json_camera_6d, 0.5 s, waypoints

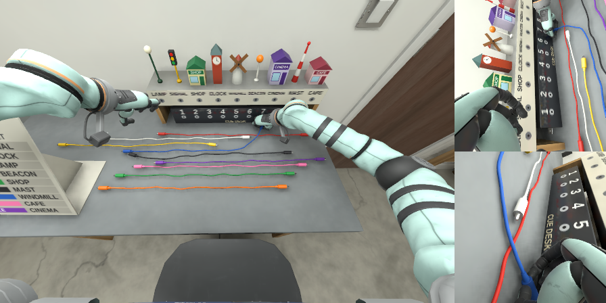R 149 -107 672, 15 16 98, -93 -31 19, 3, tips 15 26 90, 16 46 91, 5 37 58. L -232 -96 417, -29 25 92, -71 59 -38, 30, tips 13 -10 91, 13 -68 91, 5 -37 62. Base. Head 0 46. Camera 501, 0 -55 -83
{"right": {"position": [0.149, -0.107, 0.672], "rotation": [-0.339, 0.935, -0.106, -0.929, -0.315, 0.193], "gripper": 0.003, "thumb": [0.015, 0.026, 0.090], "index": [0.016, 0.046, 0.091], "middle": [0.005, 0.037, 0.058]}, "left": {"position": [-0.232, -0.096, 0.417], "rotation": [0.645, 0.764, -0.003, -0.707, 0.595, -0.383], "gripper": 0.030, "thumb": [0.013, -0.010, 0.091], "index": [0.013, -0.068, 0.091], "middle": [0.005, -0.037, 0.062]}, "base": [0.000, 0.000, 0.000], "head": [0.003, 0.798]}

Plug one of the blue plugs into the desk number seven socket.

{"right": {"position": [0.150, -0.110, 0.661], "rotation": [-0.337, 0.935, -0.108, -0.930, -0.312, 0.196], "gripper": 0.000, "thumb": [0.016, 0.041, 0.083], "index": [0.019, 0.032, 0.082], "middle": [0.005, 0.038, 0.053]}, "left": {"position": [-0.224, -0.097, 0.423], "rotation": [0.636, 0.771, -0.008, -0.716, 0.586, -0.379], "gripper": 0.023, "thumb": [0.013, -0.015, 0.091], "index": [0.013, -0.064, 0.091], "middle": [0.006, -0.037, 0.062]}, "base": [0.000, 0.000, 0.000], "head": [0.005, 0.796]}
